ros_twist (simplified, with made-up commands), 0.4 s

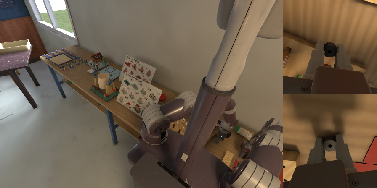R 531 -253 16, -1 0 -100, 34 -94 0, 22. L 475 -70 92, -1 0 -100, -100 -4 1, 22. Base. Camera -288 -32 993, 57 50 -65, 66 -75 0

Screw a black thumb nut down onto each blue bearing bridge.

right_twist: {linear: {x: -0.004, y: 0.000, z: 0.056}, angular: {x: 0.00, y: 0.00, z: 0.00}}
right_gripper: {position: 0.000}
left_twist: {linear: {x: -0.009, y: 0.034, z: 0.047}, angular: {x: 0.00, y: 0.00, z: 0.24}}
left_gripper: {position: 0.000}
cmd_vel: {linear: {x: 0.000, y: 0.000}, angular: {z: 0.000}}
